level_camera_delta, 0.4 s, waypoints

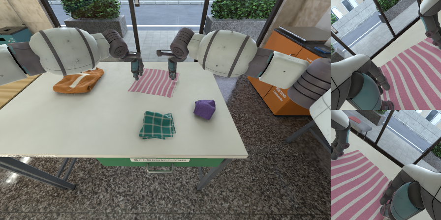R 42 426 654, 0 100 -2, -6 2 100, 0, tips 21 49 153, 30 68 155, 6 67 155. L -164 430 671, 0 100 2, -22 2 -98, 26, tips 21 -35 153, 30 -81 154, 6 -81 155. Base. Head 0 48. Camera 1271, 0 74 67, 100 0 0

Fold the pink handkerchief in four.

R499503497500504500554t500471501i500527500m500528499 L503503503499503500528t500514500i500486500m500486500 B500500500
